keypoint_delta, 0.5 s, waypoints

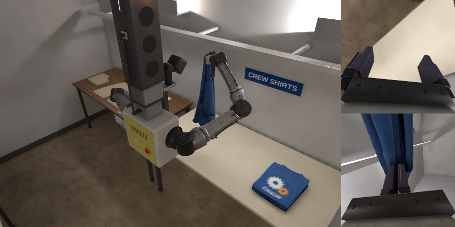R 212 632 1567, -21 34 92, -98 0 -22, 5. L -163 1189 1695, 1 100 0, 12 0 99, 94. Base. Camera 1529, -4 55 83, 100 7 0

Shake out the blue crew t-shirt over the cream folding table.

R500500500495499499505499501 L500500500 B500500500
